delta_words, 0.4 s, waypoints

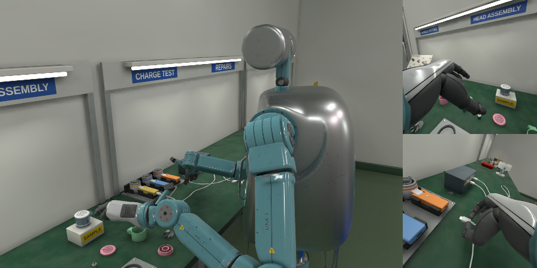R -74 618 1353, -33 91 24, 53 -3 85, 2, tips 18 34 106, 19 57 108, 6 45 64. L -257 450 764, -46 62 64, 89 39 26, 57, tips 15 3 125, 15 -96 125, 7 -44 74. Base. Camera 656, -1 26 96, 100 2 0

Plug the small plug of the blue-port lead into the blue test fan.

R left 46 down 12 near 31 ccw 1 close 2t500503499i501496498m500500500 L right 0 close 1t500500500i500500500m500500500 B500499500
